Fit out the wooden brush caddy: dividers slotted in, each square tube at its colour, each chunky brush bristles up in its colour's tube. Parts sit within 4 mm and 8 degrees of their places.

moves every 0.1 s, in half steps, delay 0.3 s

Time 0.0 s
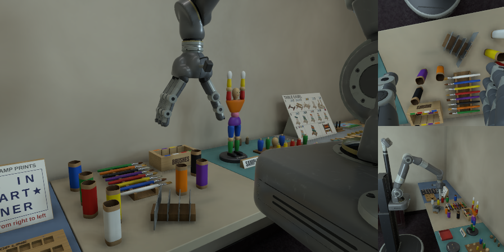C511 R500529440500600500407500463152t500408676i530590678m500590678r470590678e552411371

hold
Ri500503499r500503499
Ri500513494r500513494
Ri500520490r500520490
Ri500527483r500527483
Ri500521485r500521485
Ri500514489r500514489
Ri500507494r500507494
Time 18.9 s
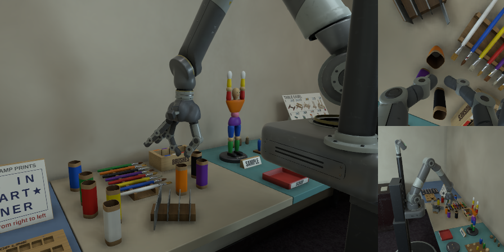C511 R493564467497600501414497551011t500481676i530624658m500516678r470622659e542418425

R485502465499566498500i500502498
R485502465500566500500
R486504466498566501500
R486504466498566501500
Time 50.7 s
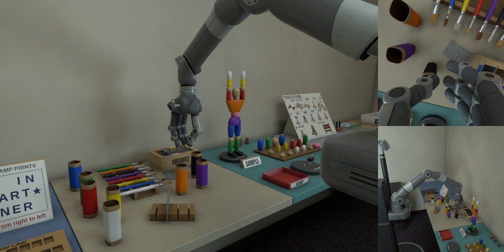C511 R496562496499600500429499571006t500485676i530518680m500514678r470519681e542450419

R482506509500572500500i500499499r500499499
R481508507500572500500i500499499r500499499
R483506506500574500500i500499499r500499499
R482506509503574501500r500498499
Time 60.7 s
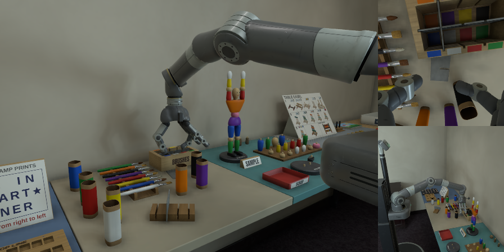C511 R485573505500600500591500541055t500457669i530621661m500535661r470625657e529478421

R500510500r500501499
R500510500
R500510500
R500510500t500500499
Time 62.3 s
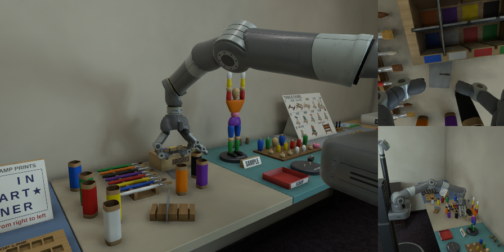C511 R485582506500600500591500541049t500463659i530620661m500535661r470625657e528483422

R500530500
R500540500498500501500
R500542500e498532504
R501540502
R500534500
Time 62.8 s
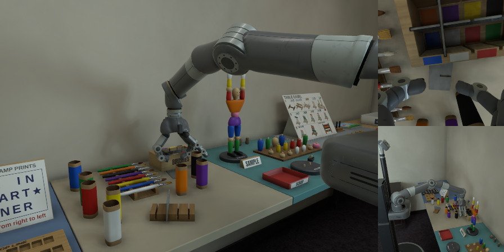C511 R485584505500600500591500541049t500463659i530620661m500535661r470625657e528485422

R501520502
hold
hold
hold
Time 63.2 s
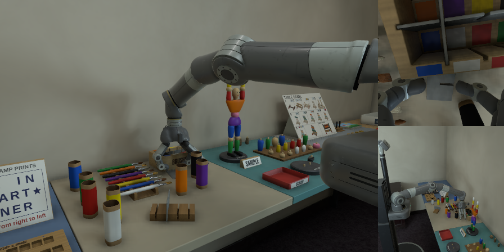C511 R484594506500600499591501541049t500463659i530620661m500535661r470625657e528492424

hold
R502506499500498500500
R501512497
R500514500500498500500
R500510500
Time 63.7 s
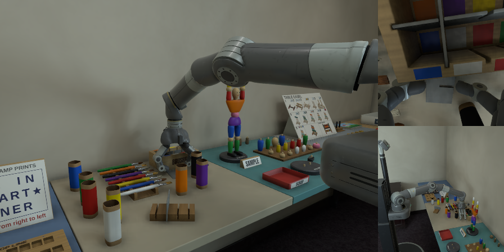C511 R484595506499600499591501541049t500463659i530620661m500535661r470625657e528492424

R500506500
hold
hold
hold
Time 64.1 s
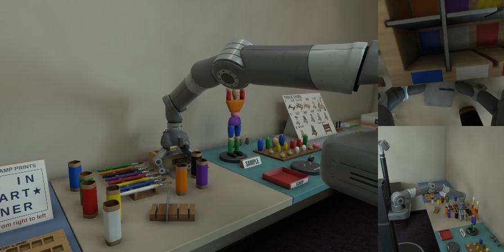C511 R485597506500600499591501542049t500463659i530620661m500535661r470625657e528494424

hold
R500502500
hold
R502504499
hold
Ri500503497
Ri500504497
hold
Ri500504496m500501501
Rt500505499i500503497m500495500
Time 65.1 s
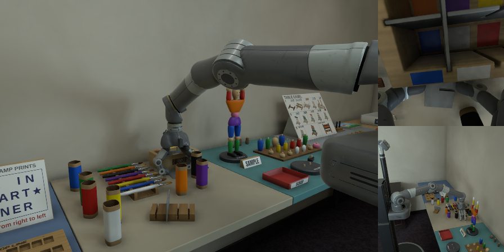C511 R485598505500600500591501542049t500463659i530620661m500535660r470625657e528494424

hold
R500502500i500501499m500495500
Rt500499500m500498499r500499501
R500504500t500501499i500494505m500495498r500494505
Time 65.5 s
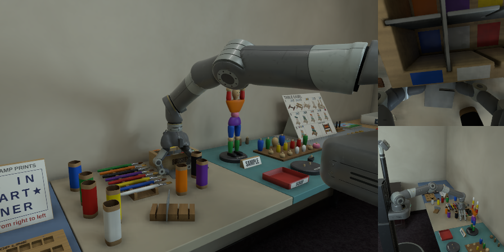C511 R485598505500600500591501542047t500463659i530624658m500534660r470625657e528494424

Ri500493506r500493506
Ri500492506r500492506
Ri500492506m500496499r500492506
hold
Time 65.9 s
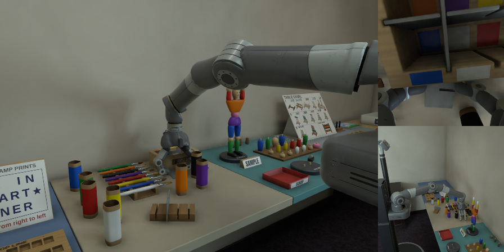C511 R485598505500600500591501542045t500464658i530623658m500533660r470623658e528494424

Ri500492506r500492506
hold
Ri500492505r500492505
Ri500492505r500492505
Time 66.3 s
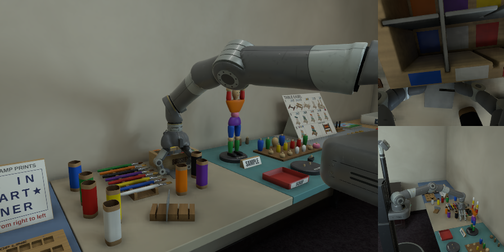C511 R485598506500600500591500542045t500464658i530617663m500532660r470617663e528494424

hold
R496504498r500493505
R496500498
R497494499
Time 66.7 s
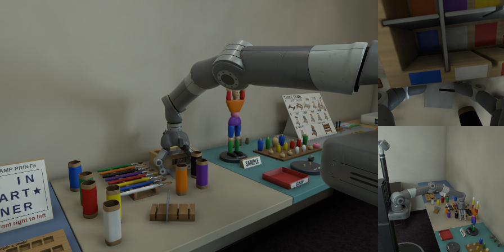C511 R485598506501600500591499542045t500464658i530614665m500532660r470614665e528494424

R499488498i500495504r500493505
R500484500i500495503
R500472500499496503500
R502456499500492500500
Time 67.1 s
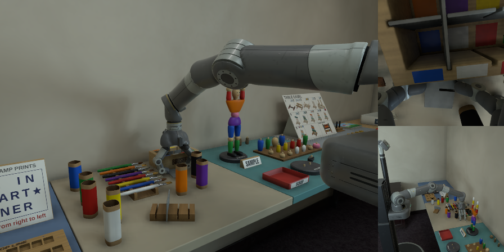C511 R485597505501600500591499542045t500464658i530610668m500532660r470610668e528494424

R503436498500486500500i500499501r500501499
R507420496500480500500
R512414490498476501500
R517414486499474498500r500499500
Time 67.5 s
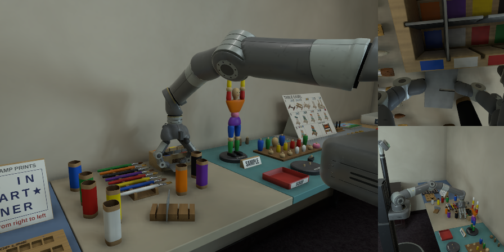C511 R485591505500600500589500545045t500464658i530606670m500532660r470606671e528489423

R524418482499472498500
R534424476499470498500
R546432468499468498500
R553444461499466498500
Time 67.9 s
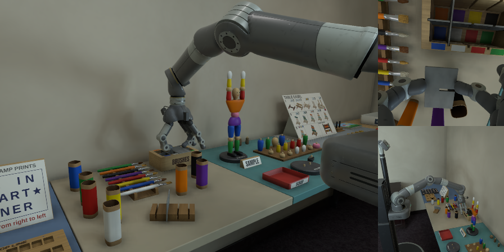C511 R487572503499600500580501560045t500464658i530605671m500532660r470606670e529473419

R562458456499466498500e522424460
R570474453499464498500
R573488451499464498500
R572500449499464498500
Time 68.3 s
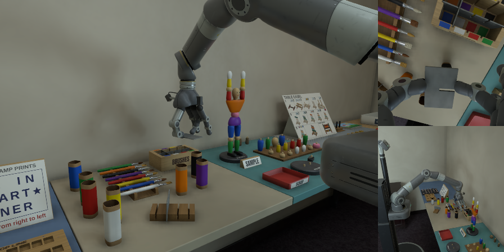C511 R498556495499600500560500580045t500464658i530605671m500532660r470605671e533455411

R572508449499464498500
R572516449499464498500
R571522452499464498500
R570526453499464498500
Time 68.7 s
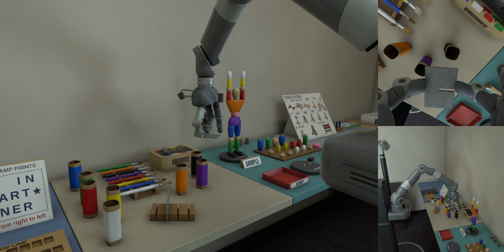C511 R514554484499600500535500594045t500464658i530605671m500532660r470605671e541439403

R568532454499464498500
R567534452499464498500
R566536455499464498500
R565540456499466498500
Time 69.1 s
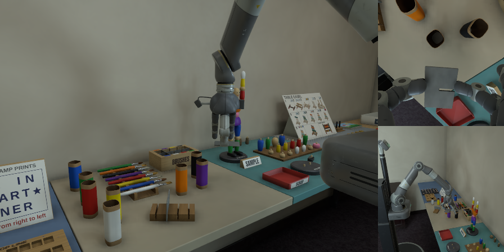C511 R530560473500600500507500600045t500464658i530605671m500532660r470605671e550429400

R564544455499468498500
R562544456499468498500e523494514
R563544457500470500500e522498519
R563548457500472500500
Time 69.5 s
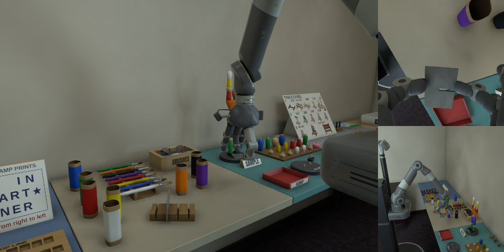C511 R545568463501600500479500598045t500464658i530605671m500532660r470605671e558424401

R561550458500474500500
R560552459500474500500
R553550464499478498500
R541544471499484498500
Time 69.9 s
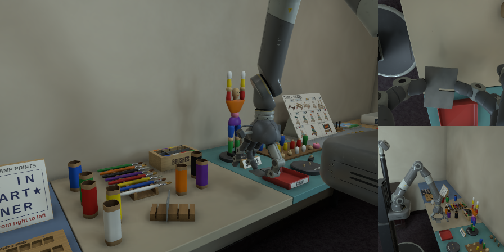C511 R559579454501600500457500590045t500464658i530605671m500532660r470605671e563423405

R526530481500490500500
R511512491
R502502499
hold
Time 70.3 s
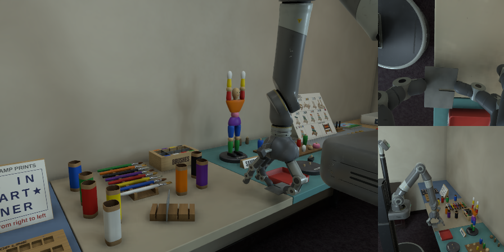C511 R569589446501600500443501583045t500464658i530605671m500532660r470605671e570426415

hold
R500508500
R500518500498498501500
R499522503498496501500
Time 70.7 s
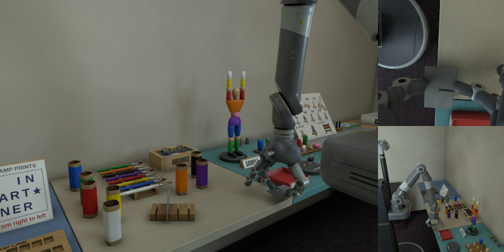C511 R570590446501600500443500582045t500464658i530605671m500532660r470605671e571427417

R500522500
R499520498
R500520500
hold
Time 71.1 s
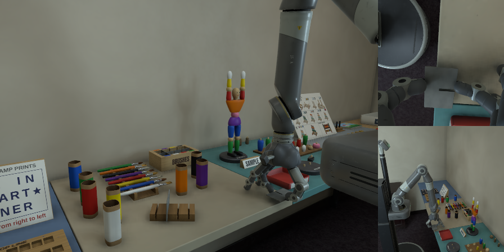C511 R570594446501600499442501581045t500464658i530605671m500532660r470605671e571429421

R500510500
hold
hold
R500500500500500500500
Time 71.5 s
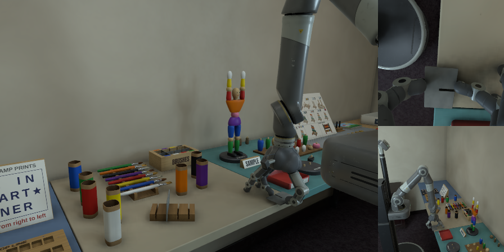C511 R570596446499600501441498581045t500464658i530606670m500532660r470606670e574431424

hold
hold
R500500500496500498500
R500500500
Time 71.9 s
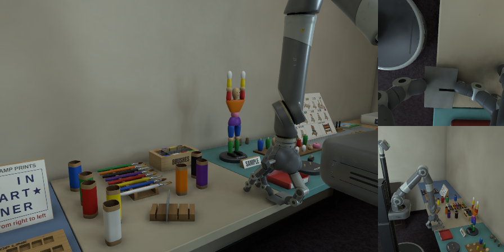C511 R570596446498600503442496581045t500464658i530606671m500532660r470606670e576430425

hold
hold
R500500500
hold
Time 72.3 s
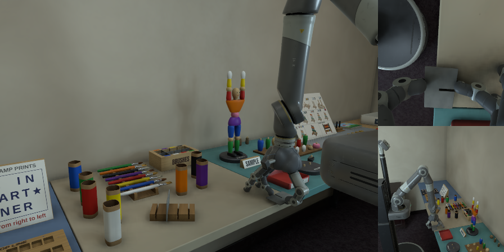C511 R570596446499600502442498581045t500464658i530606671m500532660r470606670e575431424

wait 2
Rm500497499
R500500500500500500500t500501500m500498500
Rt500500501m500501500
Rt500498503m500502500
R500502500t500498503
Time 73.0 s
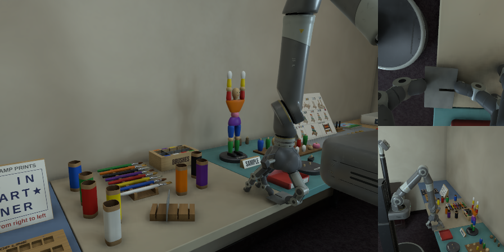C511 R570596446499600502442498581045t500464658i530606671m500532660r470606670e575431424

Rt500499501
Rt500501499
Rt500501499
hold
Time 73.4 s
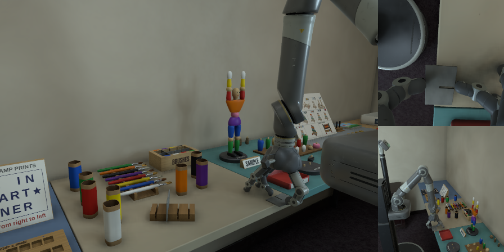C511 R570596446499600502442498581048t500462661i530606671m500534660r470606670e575431424

R500498500499500498500
R500494500495498496500
R500480500
R500460500
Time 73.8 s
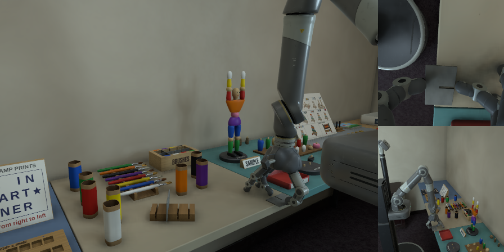C511 R570596446498600502442497581048t500463660i530606671m500534660r470606670e575431424

R502446499t500499500i500509494m500502502r500509495
R500442500i500514491r500512492
R500446500i500514490r500514490
R500452500i500510492r500510492
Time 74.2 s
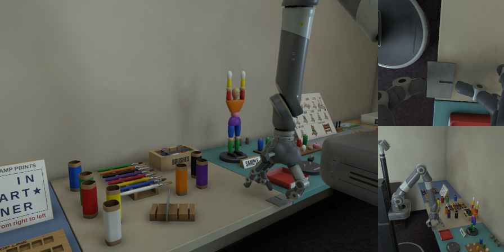C511 R570590446500600500441500581048t500463660i530606671m500534660r470606670e573427419

R500466500499500498500r500507494
hold
R500500500i500505496r500502498
hold
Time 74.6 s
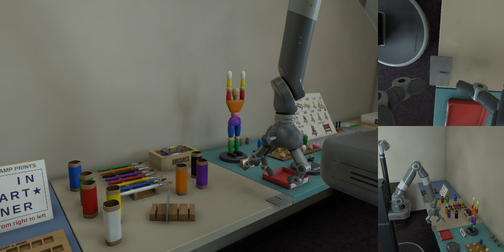C511 R570578446500600500441500581051t500462660i530619662m500536662r470621660e574419407

Ri500504496
Rt500497503m500503503
Rt500484513m500516512
Rt500467518m500535517
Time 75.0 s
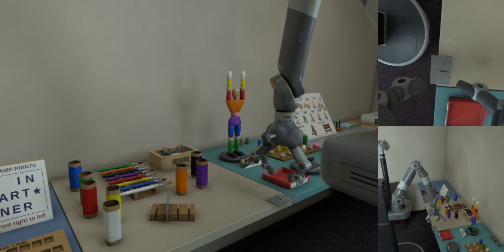C511 R570578446500600500441501581051t500462660i530623658m500536662r470624657e574418405

Rt500453512m500545512
Rt500462504m500531505
Rm500519499
Rt500491498
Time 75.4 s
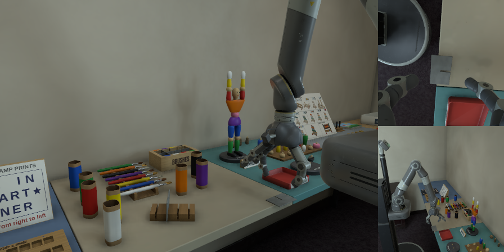C511 R570578446501600500441501581100t500440676i530625657m500563678r470624657e574419405

hold
Rm500500499
R503496498498506504500t500508500m500491500
R509494496493516507500t500511500m500488500
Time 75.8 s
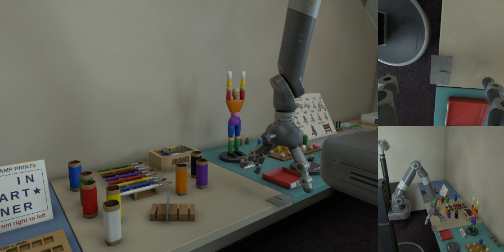C511 R570578446501600500441501581152t500409676i530625657m500590678r470624657e574419405

R517492494487524513500t500510499m500489499
R521490492483530518500t500508499m500490500
R524488489482534521500t500507499m500489499
R525488487482534521500t500507500m500488500
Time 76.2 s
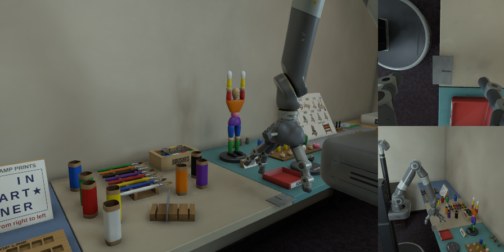C511 R571577445497600496448502585139t500417677i530625657m500580679r470624657e576418406

R525488487481534519500t500507500m500488500
R523488488481534519500t500507499m500487500
R523490488482534521500t500508499m500488500e535506521
R525490487482534521500t500508500m500488500
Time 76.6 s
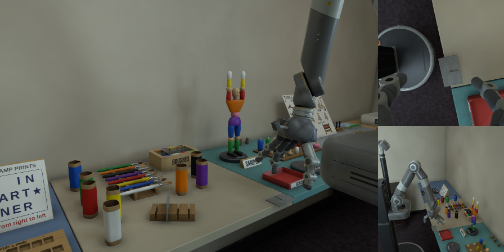C511 R576574442480597486470508595117t500425676i530625657m500566678r470624657e588417411

R526490488481534519500t500509500m500488500
R525490487481534519500t500509500m500488500
R523490488481534519500t500510500m500488500
R523490488481534519500t500510500m500488500
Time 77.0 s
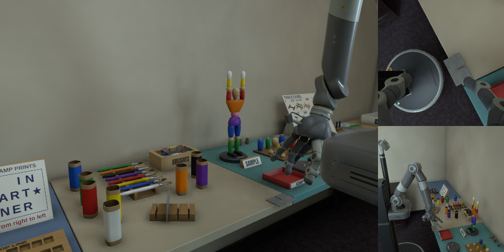C511 R580572440463591481491517598097t500433676i530625657m500553678r470624657e596418415

R524490485482532521500t500510500m500488500
R524490485482532521500t500510500m500488500
R524490485481534519500t500512500m500489500
R524492485481534519500t500512500m500495500
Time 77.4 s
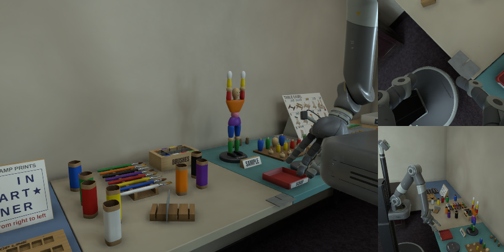C511 R585569437445582481514531594072t500443676i530625657m500538678r470624657e605421419

R522494486482534521500t500512500m500496500
R517498486482534521500t500512500
R514504489481534519500t500512500
R512510492481534519500
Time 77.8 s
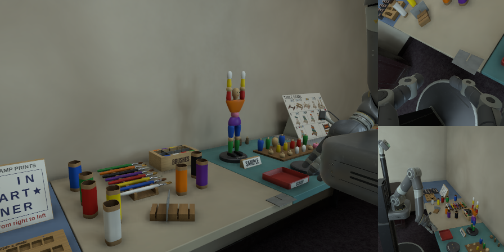C511 R590567434430570487531546583047t500456676i530625657m500526678r470624657e615424423

R507516496481534519500t500502499i500498502m500494499r500499501
R503524498482534521500t500504500i500500501m500499500r500501500
R502528499484534520500t500503499m500497499r500500501
R500532500483534518500t500507499i500496503m500493498r500495504
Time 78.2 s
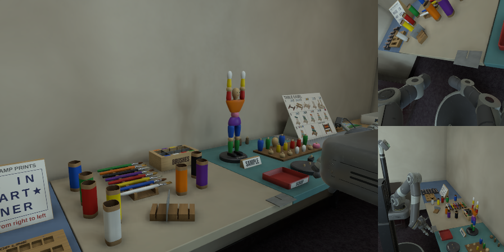C511 R593567432418557499543563565032t500469676i530625657m500524678r470624657e626432429

R497532499481534519500t500501500i500499500m500501500r500499500
R496532500481534519500t500503499i500501499m500497499r500500499
R498532501483534518500t500500501i500503497m500506502r500506494
R498532501483534518500
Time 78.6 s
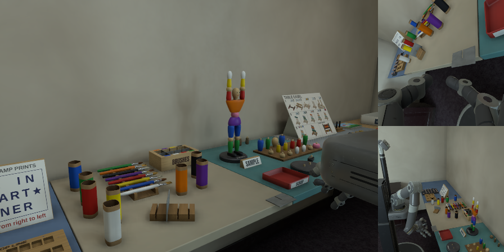C511 R594573432412545514547577543024t500473675i530623659m500519677r470623659e639445436

R497532499483534518500t500500501i500505496
R497532499483536518500i500507494m500502500
R497532499481536519500
R496532500481534519500
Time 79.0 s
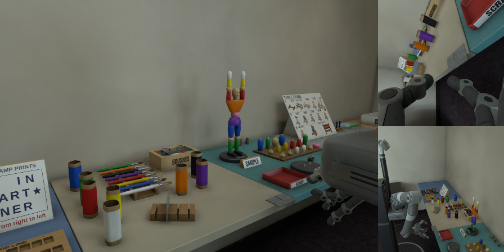C511 R593581433412534534541589517026t500474676i530618663m500523678r470619662e651461440

R490534506483534518500
R484538515483534518500
R478538521484528515500
R476532525488522510500
